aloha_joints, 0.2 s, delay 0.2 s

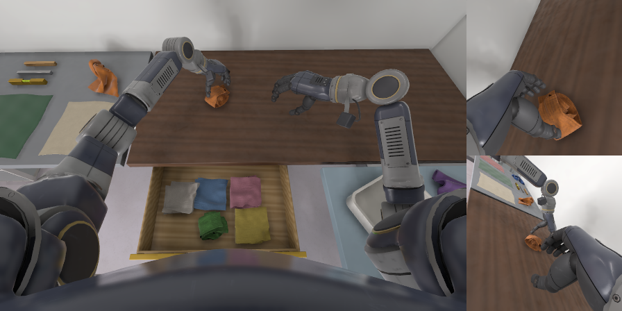R joints 63 42 -60 105 81 -73 -38, 482 -150 982, 21 33 -92, 49 78 39, 50, tips 15 14 124, 21 79 125, 4 80 125, -13 80 122, -28 82 109. L joints 13 63 -56 46 64 -57 -30, 675 61 861, 3 1 -100, -67 74 -2, 82, tips 15 2 125, 21 -96 126, 4 -95 126, -12 -94 123, -27 -94 107. Torso joints 572. Base. Head 0 63. Camera 97 -1 1413, 45 0 -89, 0 -100 0
[0.233, 1.095, -0.985, 0.796, 1.122, -0.993, -0.523, 0.86, 0.015, 0.002, 0.125, 0.021, -0.096, 0.126, 0.004, -0.095, 0.126, -0.012, -0.094, 0.123, -0.027, -0.094, 0.107, 1.098, 0.740, -1.056, 1.827, 1.412, -1.271, -0.663, 0.52, 0.015, 0.014, 0.124, 0.021, 0.079, 0.125, 0.004, 0.080, 0.125, -0.013, 0.080, 0.122, -0.028, 0.082, 0.109, 0.572, 0.000, 0.000, 0.000, 0.001, 1.101]

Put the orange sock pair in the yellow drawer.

[0.217, 1.098, -0.980, 0.771, 1.125, -0.983, -0.534, 1.00, 0.015, 0.012, 0.123, 0.021, -0.106, 0.124, 0.004, -0.107, 0.126, -0.012, -0.107, 0.121, -0.028, -0.104, 0.102, 1.098, 0.740, -1.056, 1.827, 1.412, -1.271, -0.663, 0.52, 0.015, 0.014, 0.124, 0.021, 0.079, 0.125, 0.004, 0.080, 0.125, -0.013, 0.080, 0.122, -0.028, 0.082, 0.109, 0.572, 0.000, 0.000, 0.000, 0.000, 1.101]
